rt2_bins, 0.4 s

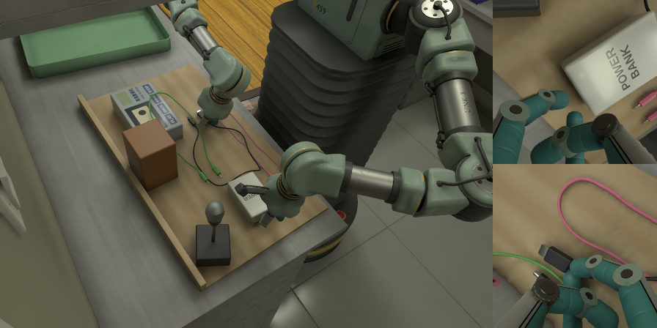R 412 -76 803, 3 -39 -92, -7 92 -39, 11, tips 0 28 102, 6 0 142, -7 0 142. L 446 282 844, -1 -24 -97, -1 -97 24, 24, tips 0 -29 103, 13 -8 147, -13 -8 147. Base. Camera 786 586 1578, -39 -48 -79, -84 53 10

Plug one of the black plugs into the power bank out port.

0 128 128 128 128 128 128 237 128 128 127 128 128 128 128 128 128 128 128 128 128 128 128 213 128 128 128 128 128 128 128 128 128 128 128 128
